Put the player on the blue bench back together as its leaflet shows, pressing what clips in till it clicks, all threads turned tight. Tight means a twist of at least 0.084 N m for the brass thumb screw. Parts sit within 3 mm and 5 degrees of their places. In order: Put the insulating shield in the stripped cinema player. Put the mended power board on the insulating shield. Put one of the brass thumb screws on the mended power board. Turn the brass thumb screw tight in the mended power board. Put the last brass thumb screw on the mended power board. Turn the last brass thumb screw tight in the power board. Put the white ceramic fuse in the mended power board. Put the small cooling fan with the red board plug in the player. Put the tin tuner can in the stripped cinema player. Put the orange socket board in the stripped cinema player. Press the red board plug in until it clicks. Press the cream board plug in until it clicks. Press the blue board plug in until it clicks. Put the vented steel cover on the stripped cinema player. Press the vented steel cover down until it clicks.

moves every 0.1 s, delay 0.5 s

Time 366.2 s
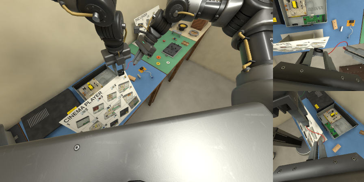C561 R499596344445579472454500589006e598537333 L482593327498600504589500546033e430502309

B500500558
R501500500 B500500553
R501500500 L501500500 B500500548
L501500500 B500500541
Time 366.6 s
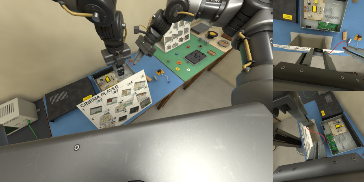C561 R499596344445579472454500589006e598537333 L482593327498600504589500546033e430502309

B500500535
B500500528
R502500499 B500500521
B500500513
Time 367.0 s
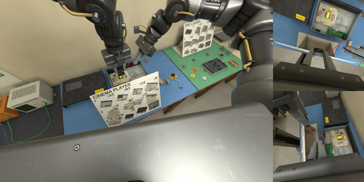C561 R499596344445579472454500589006e597537334 L482593327498600504589500546033e429502308

R502500500 L502499500
hold
hold
hold
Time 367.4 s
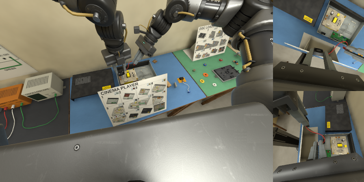C561 R500596344445579472454500589006e596537335 L482593327498600504589500546033e428503308

hold
hold
R501509502500501500500 L500509503500501500500
R503519505500502500500 L501519506500502500500
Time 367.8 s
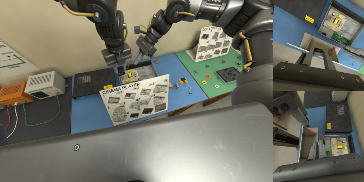C561 R500596344445579472454500589006e595537336 L482593327498600504589500546033e428502307

R504528508500503500500 L503528509500503500500
R504534510500504500500 L503534512500504500500
R505538510500504500500 L502537513500504500500
R505538510500505500500 L502538513501504500500
